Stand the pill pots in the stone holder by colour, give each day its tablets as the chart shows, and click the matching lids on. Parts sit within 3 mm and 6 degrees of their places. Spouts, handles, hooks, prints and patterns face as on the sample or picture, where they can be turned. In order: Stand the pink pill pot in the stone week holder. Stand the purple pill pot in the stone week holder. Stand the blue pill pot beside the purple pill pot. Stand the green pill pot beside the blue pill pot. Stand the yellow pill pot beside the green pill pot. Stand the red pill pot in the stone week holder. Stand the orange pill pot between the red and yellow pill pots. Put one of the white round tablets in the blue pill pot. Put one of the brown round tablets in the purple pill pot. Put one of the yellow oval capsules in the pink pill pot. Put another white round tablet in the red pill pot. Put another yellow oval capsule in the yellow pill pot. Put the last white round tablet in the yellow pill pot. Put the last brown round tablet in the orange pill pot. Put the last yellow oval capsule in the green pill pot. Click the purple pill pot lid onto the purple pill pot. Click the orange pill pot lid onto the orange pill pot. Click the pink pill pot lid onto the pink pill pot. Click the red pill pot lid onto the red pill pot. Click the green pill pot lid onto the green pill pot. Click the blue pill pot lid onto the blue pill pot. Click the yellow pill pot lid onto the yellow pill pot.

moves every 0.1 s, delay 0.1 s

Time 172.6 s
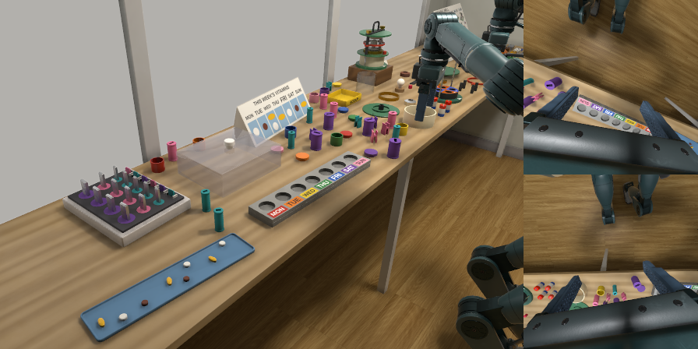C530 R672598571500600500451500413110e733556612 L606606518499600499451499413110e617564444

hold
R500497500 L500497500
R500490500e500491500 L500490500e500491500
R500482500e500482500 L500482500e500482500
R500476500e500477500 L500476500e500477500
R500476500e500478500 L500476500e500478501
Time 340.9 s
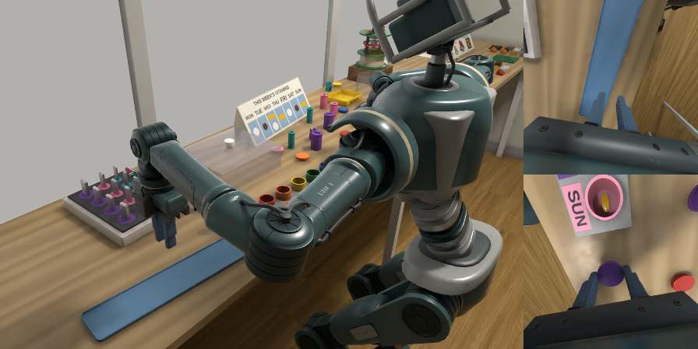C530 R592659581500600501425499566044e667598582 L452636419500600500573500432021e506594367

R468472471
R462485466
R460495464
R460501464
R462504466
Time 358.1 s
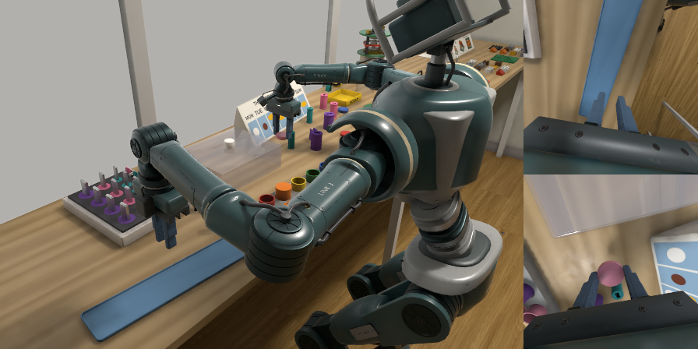C530 R518653585499600500425499566044e592602588 L452636419500600500573500432021e506594367

R546483483
R548490482
R549496482
R549500482
R550502481
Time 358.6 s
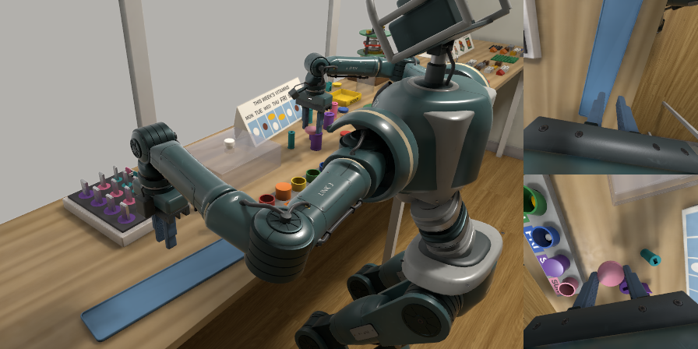C530 R543646576499600501425499566044e614599595 L453637419500600500573500432021e506594367

R550502481
R550503481
R546505483
R534506487
R521507492
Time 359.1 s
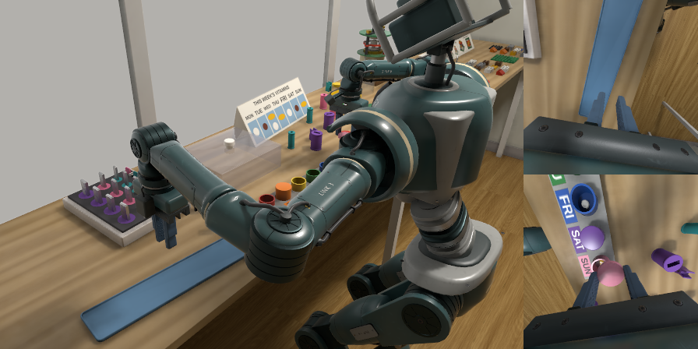C530 R569648567500600501425499566044e637600594 L453636419500600500573500432021e506594367

R511505496
R506503498
hold
R501501500
R500501500
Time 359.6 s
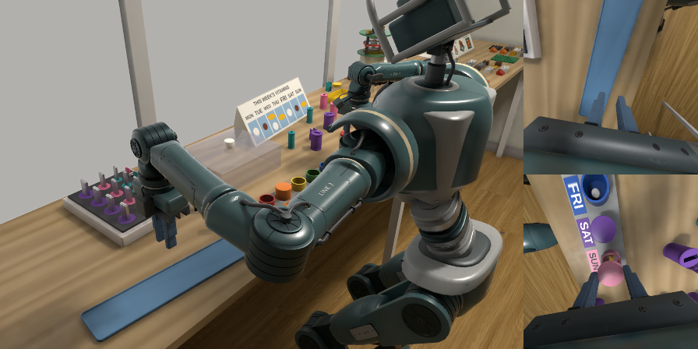C530 R573649565500600500425500566044e643600593 L453636419500600500573500432021e506594367

hold
hold
hold
R499509499
R497518498
R498520499
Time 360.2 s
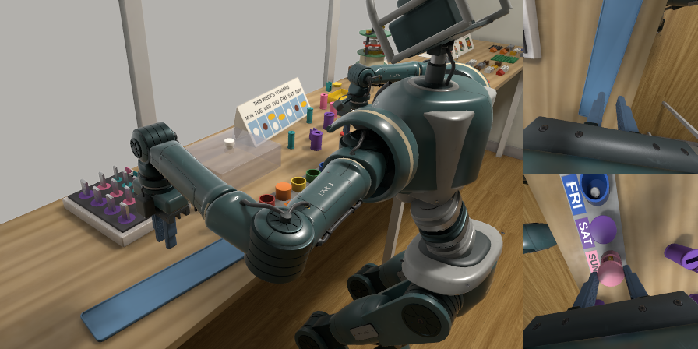C530 R573652565500600500425500566044e643601593 L453636419500600500573500432021e506594367

R499517500
R500513500e502500500
R500512500
R501511500
R501513500
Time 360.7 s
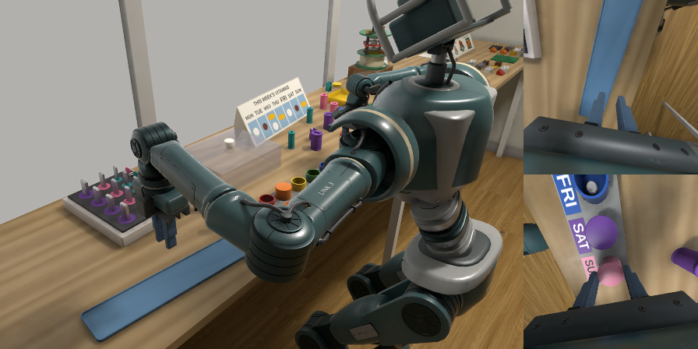C530 R573658565500600500425500566044e642602593 L453636419500600500573500432021e506594367

R501513500
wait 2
R501506500
R500501500
R500500500
hold
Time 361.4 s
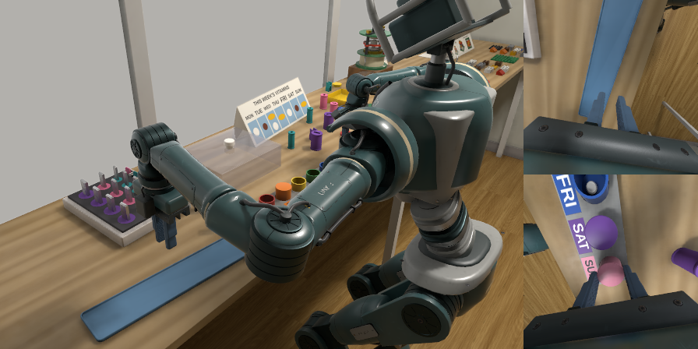C530 R573658565500600500425500566044e642603593 L453637419500600500573500432021e506594367

hold
hold
R500500499500500500512
hold
R500500500
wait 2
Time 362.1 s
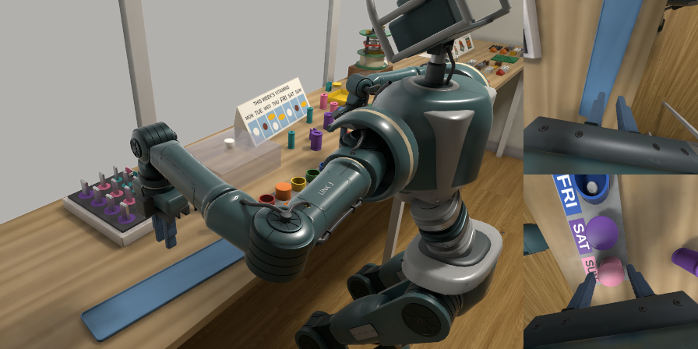C530 R573658564500600500425500566056e642603593 L452636419500600500573500432021e506594367

hold
R501490504
R501480511
R503480527
R505486541
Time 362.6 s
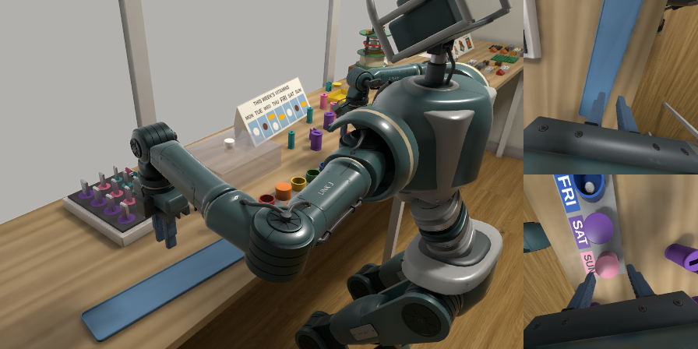C530 R573653568500600500425500566056e643601593 L453636419500600500573500432021e506594367

R506492549
R506496550
R507499550
R507501551
R506503551500500500500
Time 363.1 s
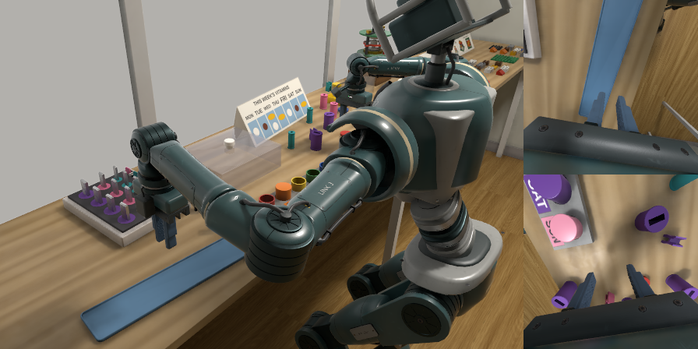C530 R576650594500600500425500566056e651599591 L453636419500600500573500432021e506594367

R505506550
R505513546
R505519541
R503520527
R501517512
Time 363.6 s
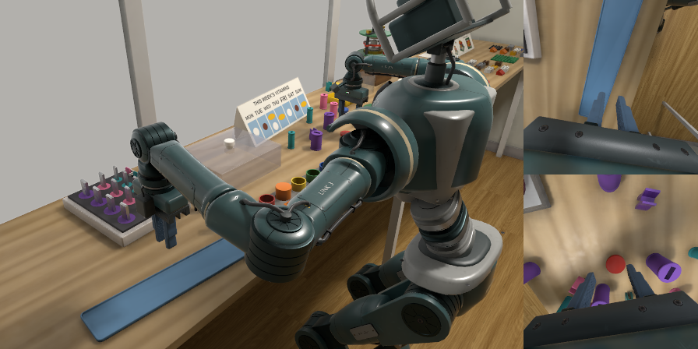C530 R578656619500600499425500566056e649601591 L453636419500600500573500432021e506594367

R500511504
R500506502
hold
hold
hold
hold
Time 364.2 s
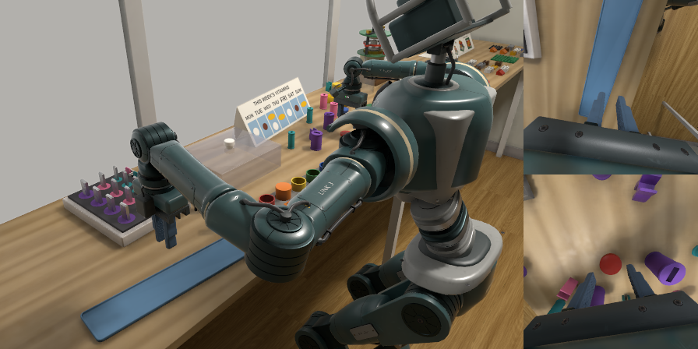C530 R578660621500600500425500566056e648602591 L453636419500600500573500432021e506594367

hold
R499507499
R499514499e497501501
R499519499e497501501
R499517500
R499513500
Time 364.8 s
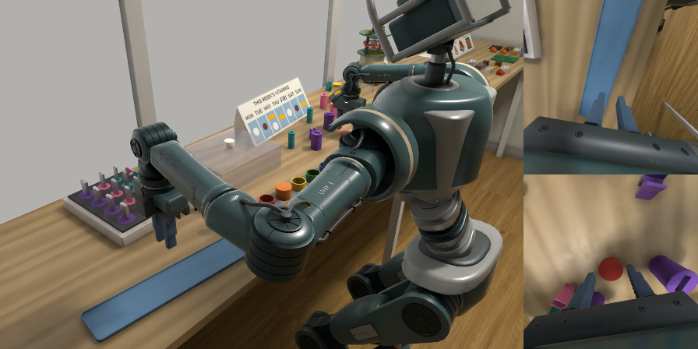C530 R578666620500600500425500566056e647602592 L453637419500600500573500432021e506594367

R500509500
R500505500
hold
hold
R500500500500500500478
hold
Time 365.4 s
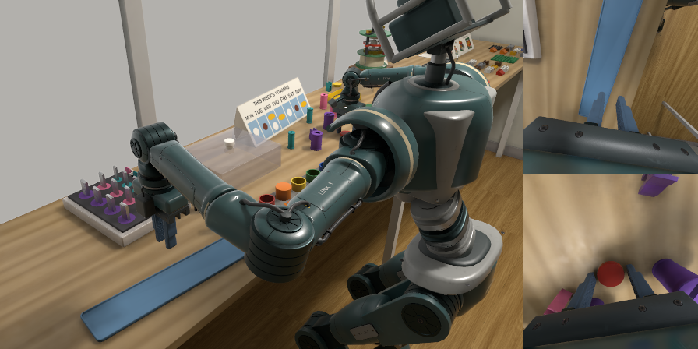C530 R578670620500600500425500566056e647604592 L453636419500600500573500432021e506594367

hold
hold
hold
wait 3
R499485499
R498470496
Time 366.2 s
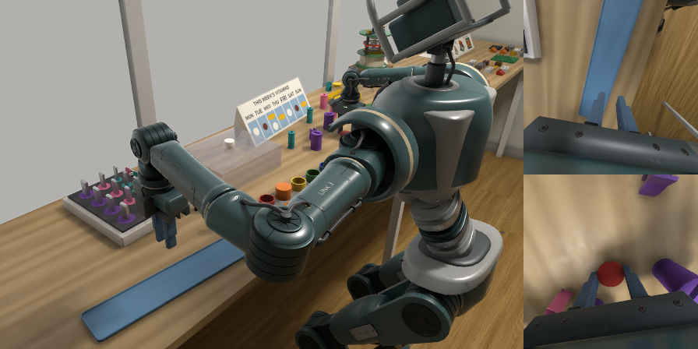C530 R578670620500600500425500566044e647604592 L453636419500600500573500432021e506594367

R492459487
R486458477
R479464467
R475475459
R472486454
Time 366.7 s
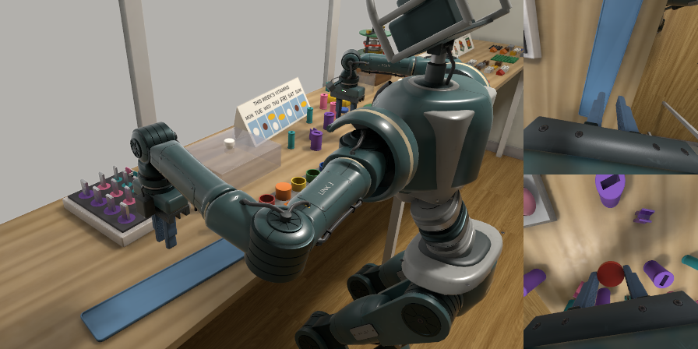C530 R572651611500600500425499566044e645600592 L453636419500600500573500432021e506594367

R470493452
R469497451e471498506
R470499451
R471500451
R470500451
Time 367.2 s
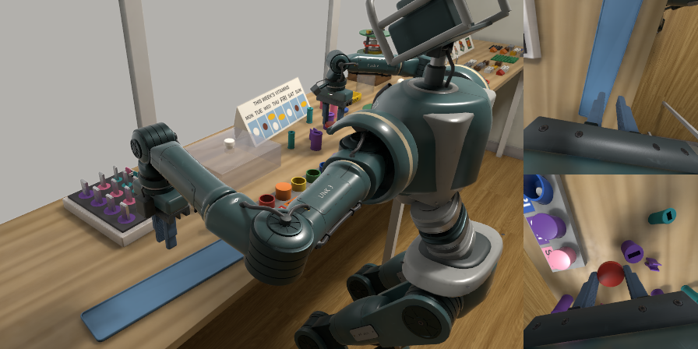C530 R557647585500600500425500566044e631599595 L453637419500600500573500432021e506595367

R470501451
R470500451
R470500452
R470500451
R470500451
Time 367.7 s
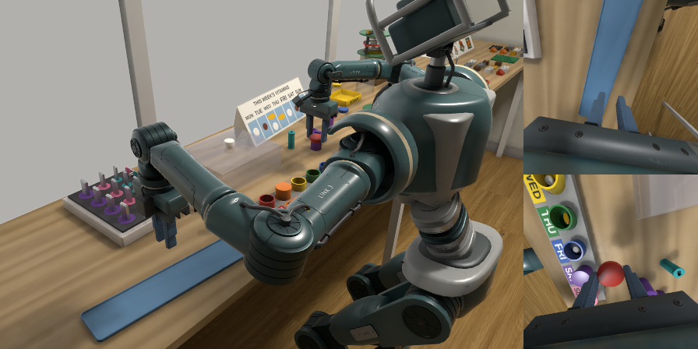C530 R541647559500600500425500566044e607600594 L453636419500600500573500432021e506595367

R470500451
R470500452
R471500452
R471500451500500501500
R470500451
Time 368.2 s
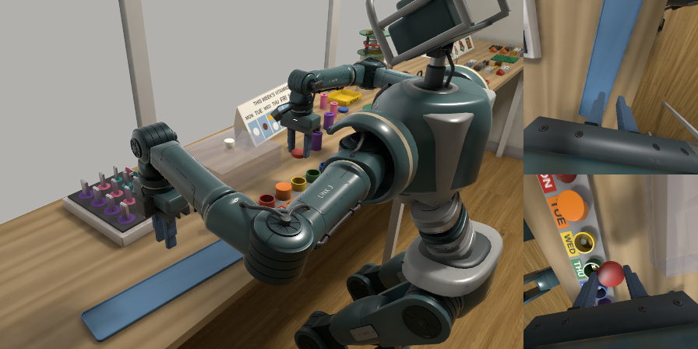C530 R526647533501600500425501566044e581600583 L453636419500600500573500432021e506595367

R470501451
R471501451
R471502452
R472503454
R479505465
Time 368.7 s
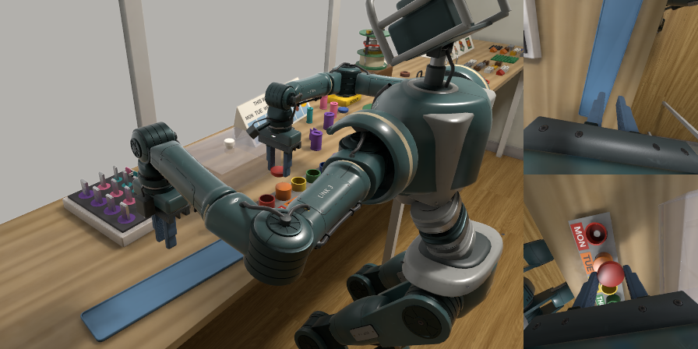C530 R510647506501600500425501567044e560599562 L453636419500600500573500432021e506595367

R487506479
R493505490
R496503495
hold
R500500499
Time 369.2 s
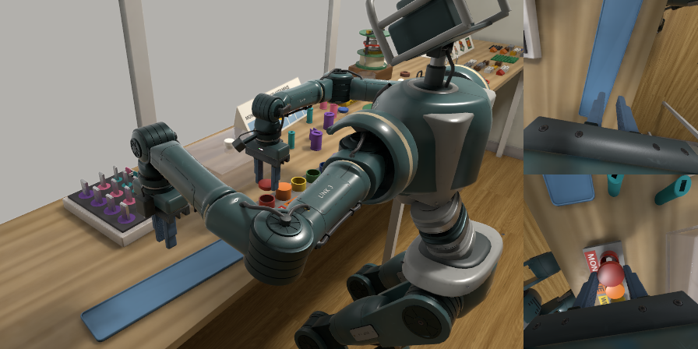C530 R504650494500600500425500566044e553600551 L453636419500600500573500432021e506595367

R500500500
hold
hold
R501509499
R502518498500500501500
R501520498
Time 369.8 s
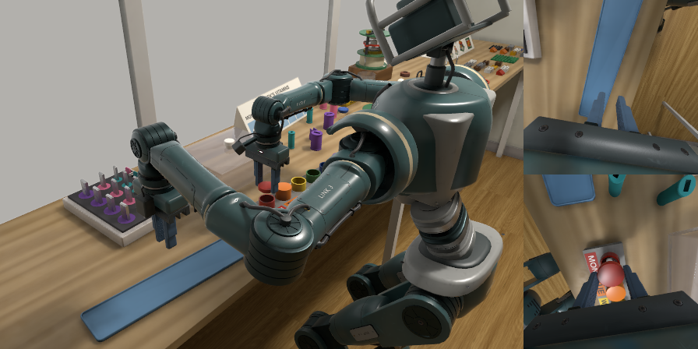C530 R504652494500600500425500566044e553601550 L453636419500600500573500432021e506595367

R500517499
R500514499
R501512500
R501510500
R501513500
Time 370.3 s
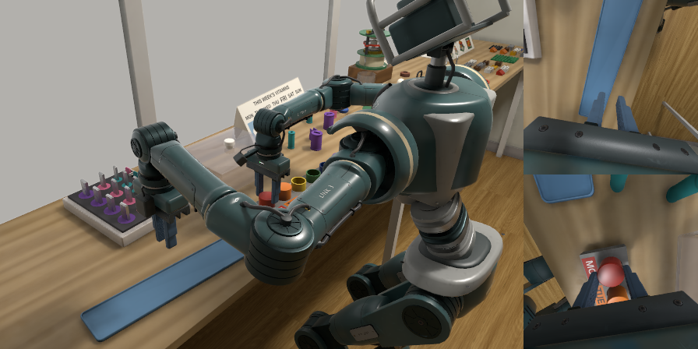C530 R504659493499600500425499566044e554604550 L453636419500600500573500432021e506595367

R501513500
hold
hold
R501506501
R501500501
R500499501
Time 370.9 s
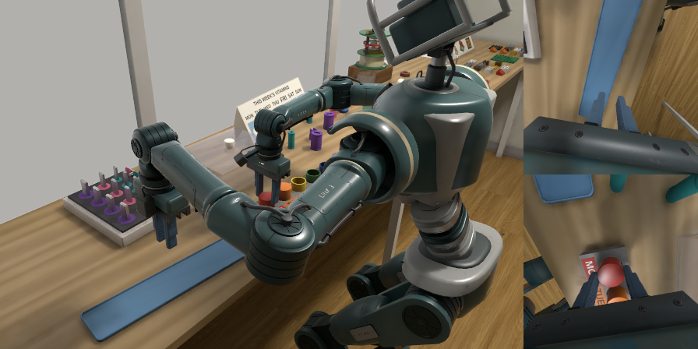C530 R504659493498600500425499566044e554605550 L453637419500600500573500432021e506595367

hold
R500499500
hold
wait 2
R500500500500500500512
hold
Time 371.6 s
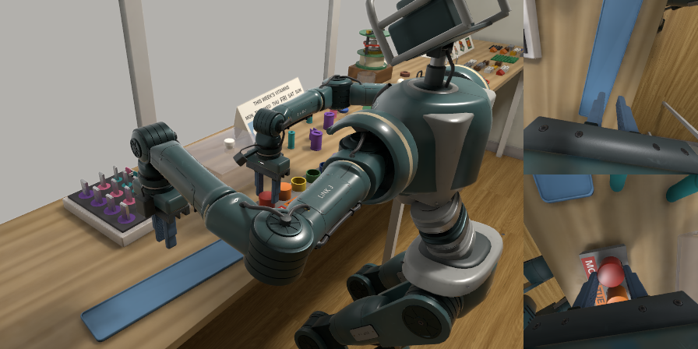C530 R504659494499600500425500566044e554604550 L452636419500600500573500432021e506595367

hold
hold
hold
hold
R500487500
R500474500
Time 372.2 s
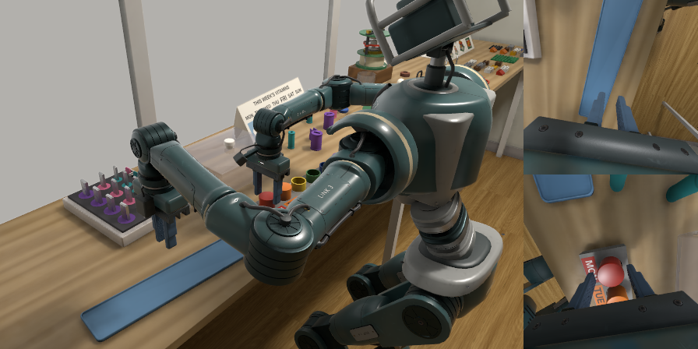C530 R504658494499600500425500566056e554604550 L453636419500600500573500432021e506595367

R500470500
R500476499
R500486500
R500495500
hold
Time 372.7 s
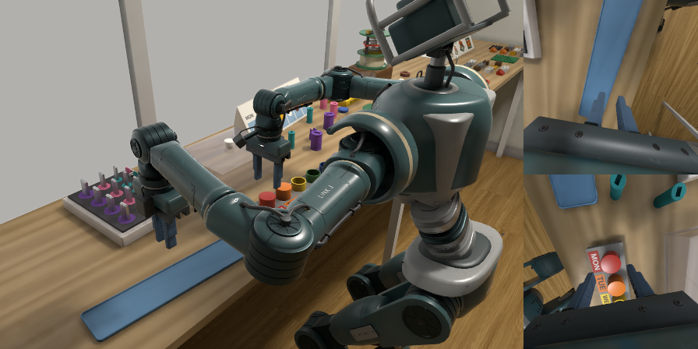C530 R504646493499600500425500566056e553598550 L453636419500600500573500432021e506595367

hold
B500499501
B499495504
B498490509
B498485514
R501500500 B497481518
B496477522
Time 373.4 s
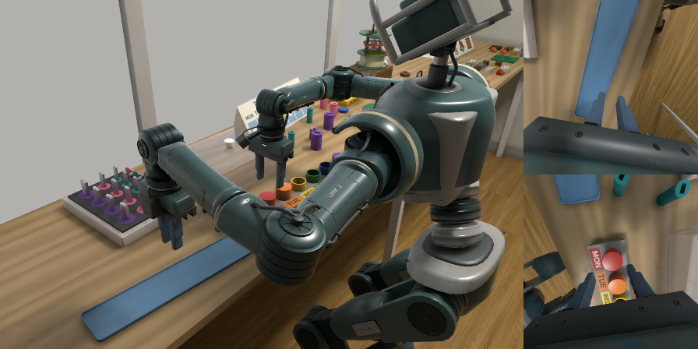C530 R506646494499600500424500565056e554598552 L457636418500600500575500434021e511595367

B495473527
B495469530
B495467532
B494465534
B494463536
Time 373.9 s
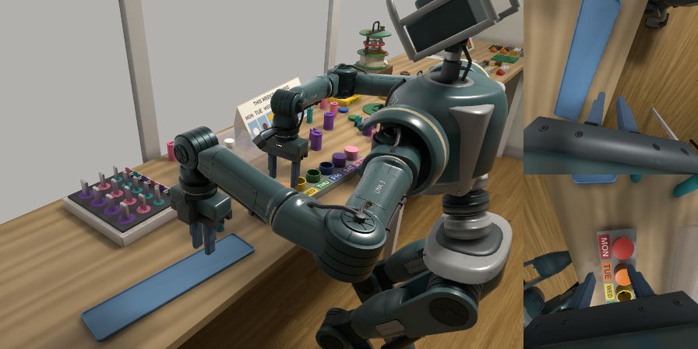C530 R516646494499600500418500557056e557598557 L474636414500600500581500442021e533595369

B494462536
B494462536
B494463536
B494464535
B495466533
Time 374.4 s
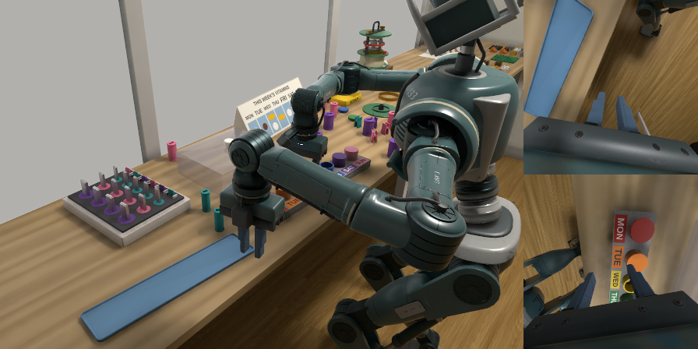C530 R528646497499600500411500545056e561598565 L497636412500600500588500453021e562595375

B495469530
B496472527
B496476524
B496480520
B497484516
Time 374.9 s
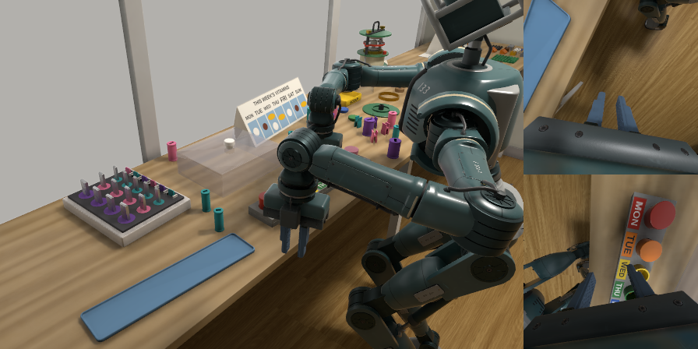C530 R537646500499600499406500535056e563598571 L516636412500600500593500463021e585595383

B498489511
B499494506
hold
B500499500
B500499501
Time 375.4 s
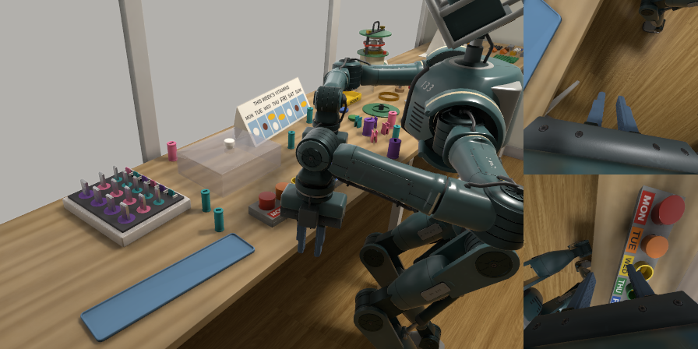C530 R541646501499600499405500532056e563598573 L523636412500600500594500467021e592595386

B499497503
B499496504
B499495504
B499495505
B499494506
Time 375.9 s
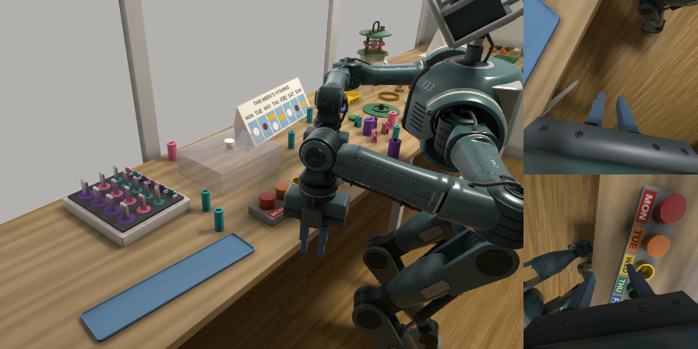C530 R541646502499600499405500531056e564598574 L524636413500600500595500468021e594595386

B499493507
B499492507
B498492508
B498491509
B498491509
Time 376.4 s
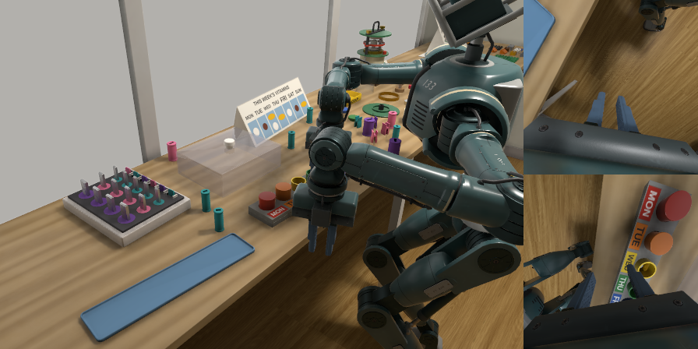C530 R543646503499600499404500528056e564598575 L529636413500600500595500470021e599595389

B498490509
B498490510
B498490510
B498490510
B498489510
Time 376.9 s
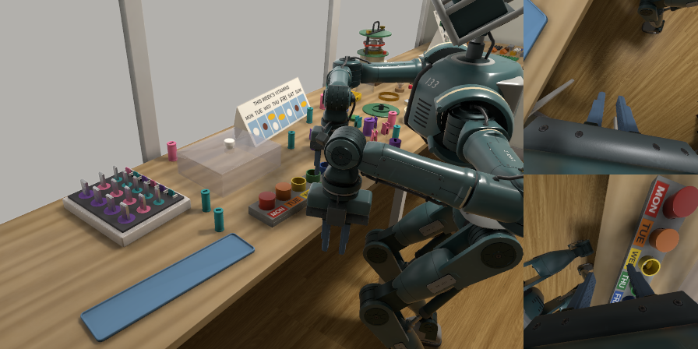C530 R547646504499600499403500525056e564598577 L535636414500600500596500474021e606595392

B498489511
B498489510
B499489510
B499490510
B498490510
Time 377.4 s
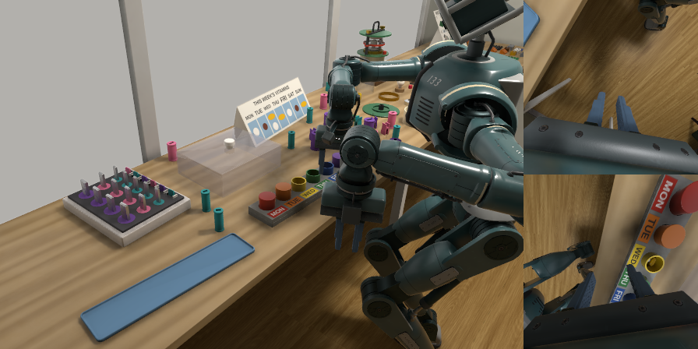C530 R550646506499600499402500521056e565598580 L542636416500600500597500477021e614595397

B498490510
B498491509
B498492508
B498492508
B499492508
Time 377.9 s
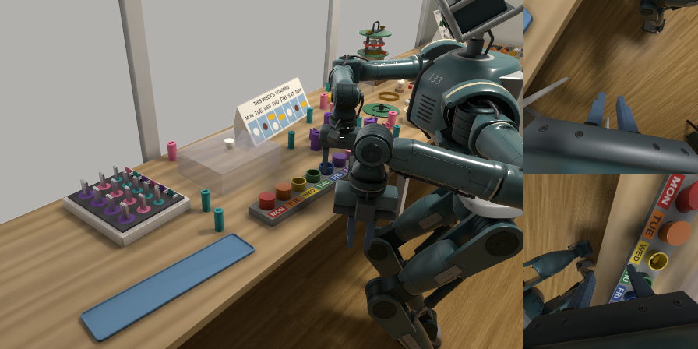C530 R552646507500600499402500518056e565598582 L547636417500600500598500481021e620595400

B499493507
B499494505
B499495505
B499495504
B499496504
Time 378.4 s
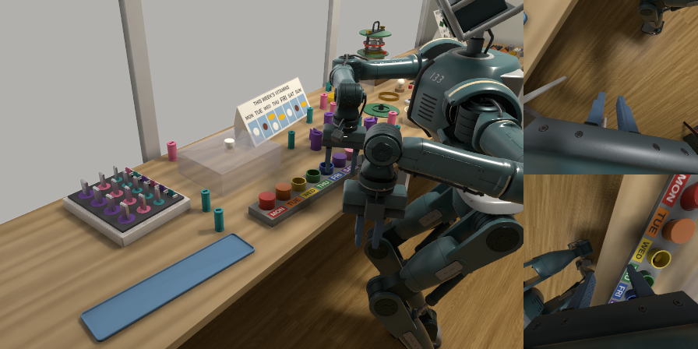C530 R554646509499600499401500515056e565598583 L552636418500600500599500483021e625595403

hold
B500499502
hold
hold
hold
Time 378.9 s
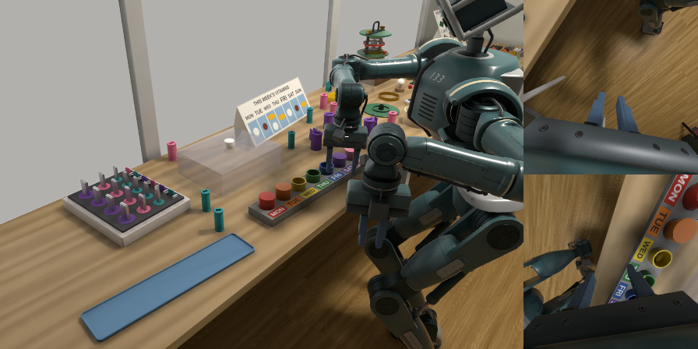C530 R555646509500600499401500514056e565598584 L553636418500600500599500484021e626595404

hold
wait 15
R504500514
R507501529
R510501543
R513501551500501500500
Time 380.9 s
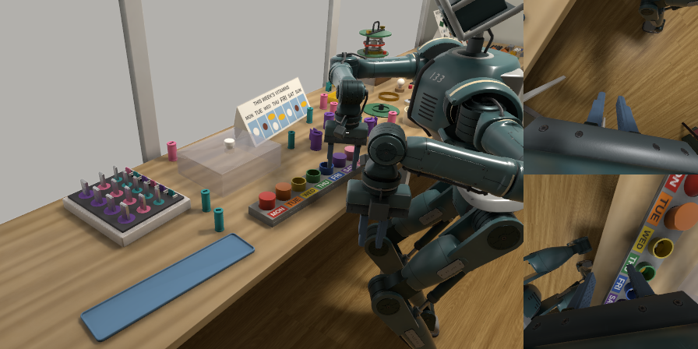C530 R557647517499600499401499514056e564598590 L553636418500600500599500484021e626595404

R514502554
R515502555
R514501556501501499500
R514501556
R514502555
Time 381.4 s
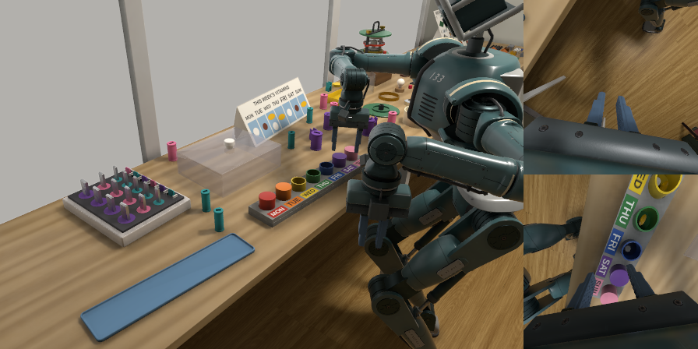C530 R564647546499600499401499516056e568600619 L553636418500600500599500484021e626595404

R514502555
R514501555500501499500
R514501555
R514501555
R514501555
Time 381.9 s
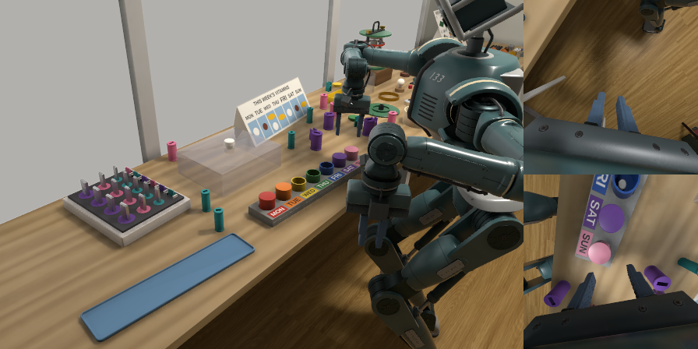C530 R571648576499600499401500517056e584601647 L553636418500600500599500484021e626595404

R514502556
R515502556501501500500
R515501555
R514501556501501499500
R514502556
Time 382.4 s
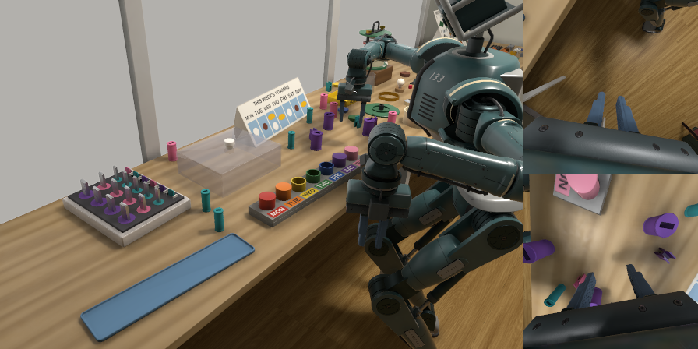C530 R579649606499600499402499518056e615601668 L553636418500600500599500484021e626595404

R514502556
R515501556501501500500
R515502556
R514504555
R514506554500501499500
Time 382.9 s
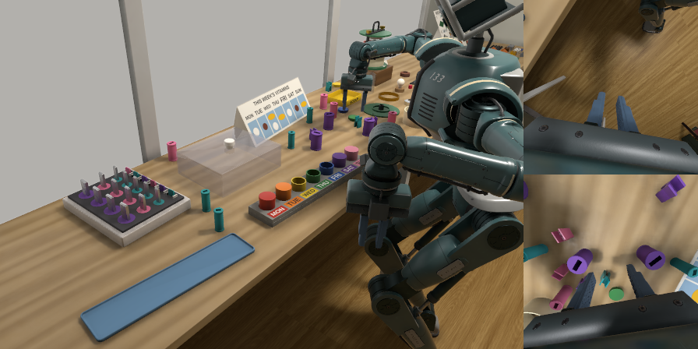C530 R586650635500600500402500519056e649596672 L553636418500600500599500484021e626595404

R514512553e534496493
R513517548e526498493
R509519533
R505518517
R502512507
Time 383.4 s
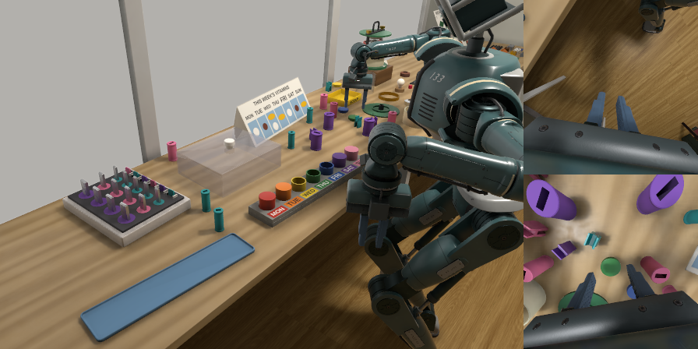C530 R592658658500600499402500520056e665594669 L553636418500600500599500484021e626595404

R501507503
hold
hold
hold
hold
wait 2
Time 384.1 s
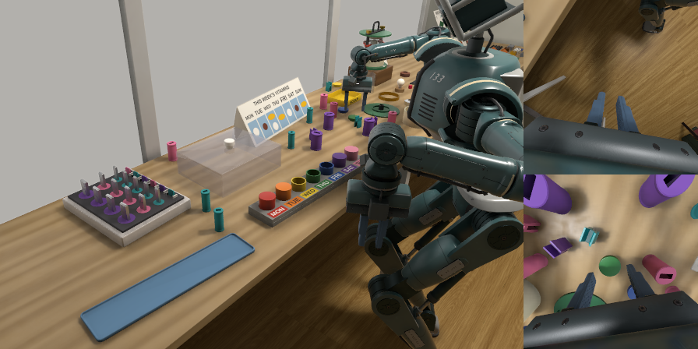C530 R592660660500600500402500520056e666593669 L553636418500600500599500484021e626595404

hold
R500500499
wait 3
R501507500
R502514500
R502518500
R501518500
